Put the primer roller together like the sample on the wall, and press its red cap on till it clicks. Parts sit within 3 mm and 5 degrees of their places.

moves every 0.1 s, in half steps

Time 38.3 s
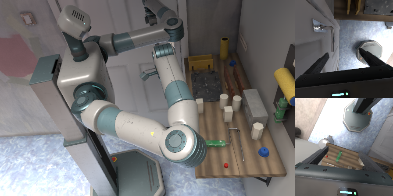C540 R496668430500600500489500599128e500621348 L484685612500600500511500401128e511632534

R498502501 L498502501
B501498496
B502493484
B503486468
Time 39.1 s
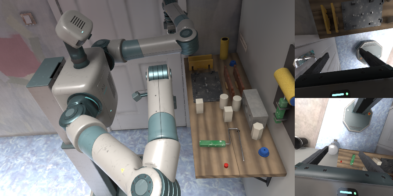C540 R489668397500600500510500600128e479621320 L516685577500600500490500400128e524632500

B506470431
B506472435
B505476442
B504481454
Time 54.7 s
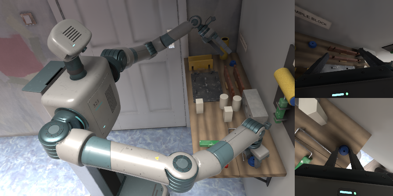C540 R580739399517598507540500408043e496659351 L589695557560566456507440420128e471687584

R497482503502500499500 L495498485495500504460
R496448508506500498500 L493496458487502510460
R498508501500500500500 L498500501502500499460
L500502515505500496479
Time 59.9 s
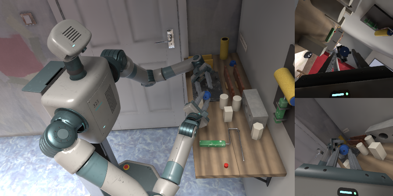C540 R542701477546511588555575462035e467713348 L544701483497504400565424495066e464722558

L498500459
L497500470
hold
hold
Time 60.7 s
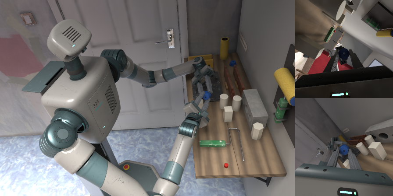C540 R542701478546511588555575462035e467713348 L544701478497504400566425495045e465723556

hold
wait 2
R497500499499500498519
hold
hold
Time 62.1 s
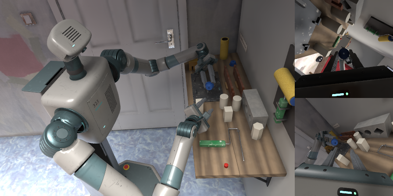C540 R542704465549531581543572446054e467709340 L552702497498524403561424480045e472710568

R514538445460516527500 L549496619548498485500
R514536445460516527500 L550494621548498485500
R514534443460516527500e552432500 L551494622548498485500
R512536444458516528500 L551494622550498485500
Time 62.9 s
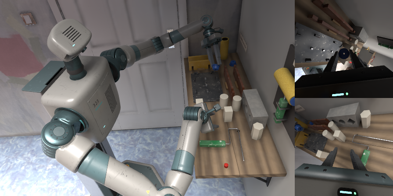C540 R547717446543577547511547412054e481690341 L571700539509572431549436441045e483679583

R509532443458516528500 L552490626548498485500
R509530441458516528500 L550490627550498485500
R507530441458514528500 L550490627550498485500
R509530441460516527500 L551488629550498485500
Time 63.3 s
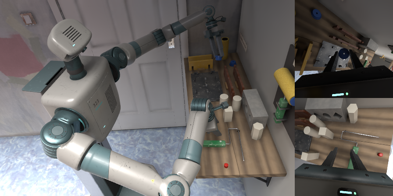C540 R549722437533591524497527404054e488681346 L580699560516586452545450426045e487667584

R509528441460516527500 L552486628548498485500
R506526446462514525500 L552484628548498485500
R505520450465512521500 L552486626548496485500
R503516463474510517500 L552484626549498483500
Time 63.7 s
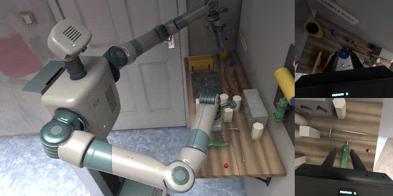C540 R551726428521598502487505401054e493674354 L589696581523594475543468416045e493661583

R499508477 L552484626549498483500
R498504488 L552482626550498485500
L554480626550498485500
L551482616548498485500
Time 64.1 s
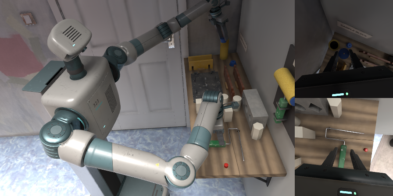C540 R551726426518598498485500401054e494672356 L597694601531595501542487410045e497657580

L545484603542498487500
L532486576532498490500
L520490544
L509496516509500495500
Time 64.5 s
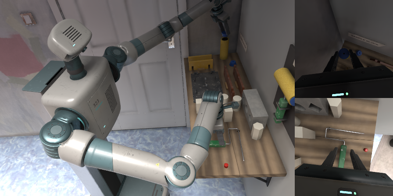C540 R551726426518598498485500401054e494672356 L602692613535592516542499409045e500655578

hold
hold
hold
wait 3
L496498495
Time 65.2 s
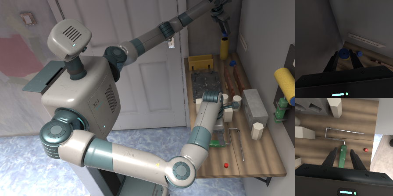C540 R551726426518598498485500401054e494672356 L603692614536592517542500409045e500655578

hold
hold
hold
hold
R500530500 L492514494
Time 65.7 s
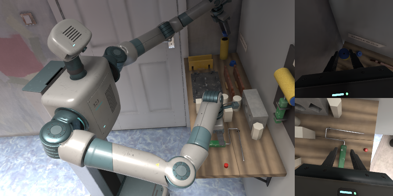C540 R551726426518598498485500401054e494672356 L603692614536592517542500409045e500655578

R503556501 L488526489501500502500
R503578501 L488536489
R503578501 L491538492
R500558500 L494536495
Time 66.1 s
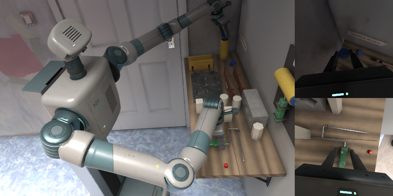C540 R552738427518598498485500401054e493677357 L602697612535592517542501409045e498657579

L497534497
L495524497
hold
hold
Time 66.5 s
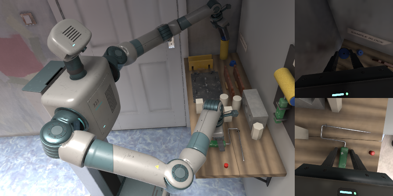C540 R552740427518598497485500401054e492679358 L602701612535592517542501409045e497659580

L497502499
hold
L497500499
R496502499
R494500500500500500500
R491498499
hold
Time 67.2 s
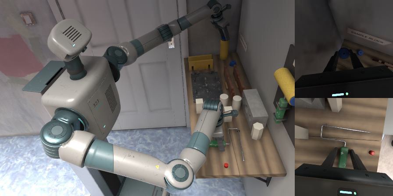C540 R552740427518598497485500401054e492679358 L602701612535592517542501409045e498659580

hold
R497498499
R497498499500500500471 L496500499500500500513
hold
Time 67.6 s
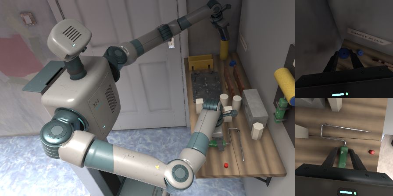C540 R551739427518598497485500401039e492679357 L602701612535592517542501409058e498659580

hold
hold
R500496500500500500490 L496496495501500497500
R506470498499494496490 L495476478502498493500
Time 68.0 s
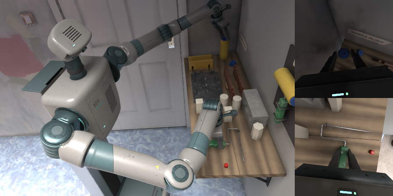C540 R551739427518598497485500401029e492679358 L602701612535592517542501409058e497659580

R513446496498488492490 L496460459507498487500
R520442492495478485500 L512468431512496477500
R526456490492468481500 L532498408515494468500
R532476488490462476500 L549534395518494463500
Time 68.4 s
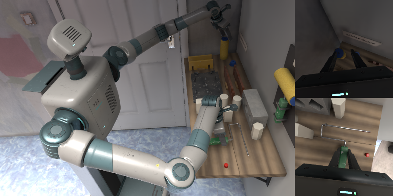C540 R554731426524597497495498400029e494674355 L604697604544587523544502410058e491660584

R536486487490458474500 L552562398515494462496e483548499
R536490487490456474500 L541590416511496469500e489552493
R536488487490456474500 L526608442508498479500e494556487
R534488487490458474500 L513612467505500488500
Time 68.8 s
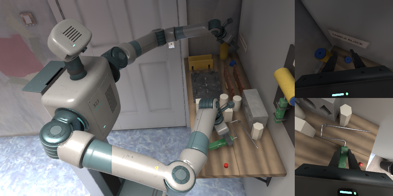C540 R561729424539592499518491402029e493671350 L611709590558575532548500412054e489667583

R534488489489458472500 L503602484
R534490489489458472500 L498568494
R534490489487456473500 L497536497
R532488490488456474500
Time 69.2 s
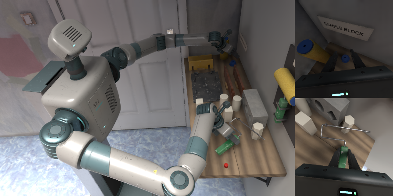C540 R566728423550586503536482408029e491670345 L612722588559574532547500412054e488673582

R533488492490456474500 L497502499
R531488492490456474500
R533488492490458474500
R531488492489458472500
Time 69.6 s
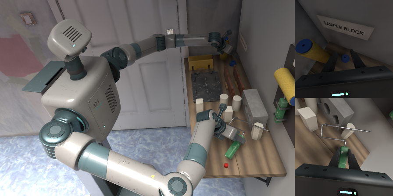C540 R572726421561579511554470421029e489669338 L612723588559574532547500412054e488674582

R531488491489458472500
R529488493489456472500
R529488493490456474500e487482466
R529488493490456474500e488480468
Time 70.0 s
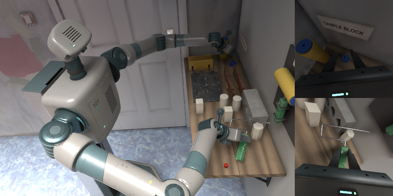C540 R578724420568569524566455440029e486668333 L612722588559574532547500412054e488674582

R529488491490458474500e492478473
R527488492489458472500
R527488492489458472500
R525486492489458470500
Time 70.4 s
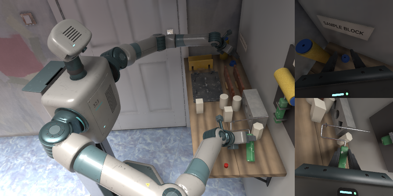C540 R582723419571561535570443457029e485665328 L612723588559574532547500412054e488674582

R522486491488460468500
R518484490489462466500
R513484490491464465500e483512480
R509480489493466463500e477536480
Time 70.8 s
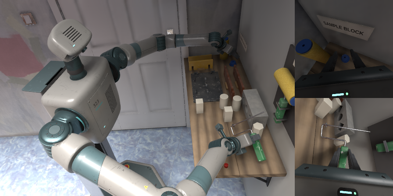C540 R587720418571550549565427479029e483664324 L612722588559574532547500412054e488673582

R505480488492468461500e470550478
R500478485493472456500e464562478
R496476487494476454500e463566482
R491474486496478453500e457570484
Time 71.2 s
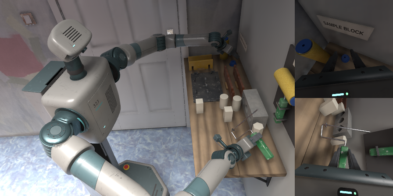C540 R587717416572536559550413493029e477672321 L612722588559574532547500412054e488674582

R489474485498480453500
R486472483499482450500
R485472484499482450500
R483474484499482450500e479532494
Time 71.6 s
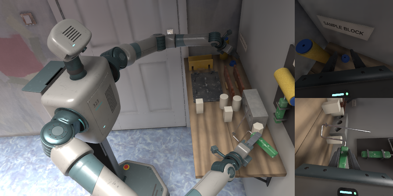C540 R586713414573520566529404498029e470683319 L612722588559574532547500412054e488673582

R483480484500484452500e491514497
R486504488501486462500e500510506
R488526489500492473500e502514512
R492532494499494484500e503514516
